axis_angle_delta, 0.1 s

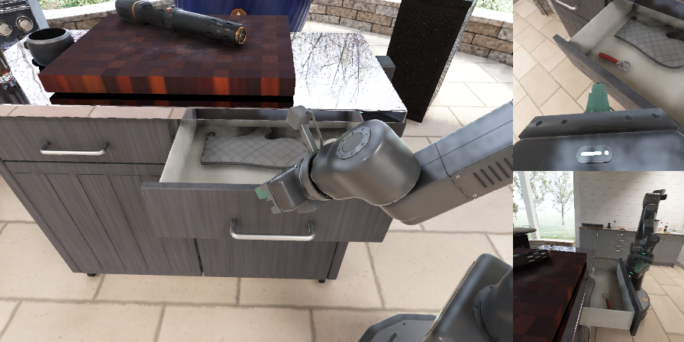R 491 228 897, 70 8 -71, 2 -100 -8, 0. Camera 220 502 1298, 54 -51 -68, -69 -73 0

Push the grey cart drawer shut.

position: -2.4 0.2 -4.1; rotation: -0.23 0.14 -0.96 9.4
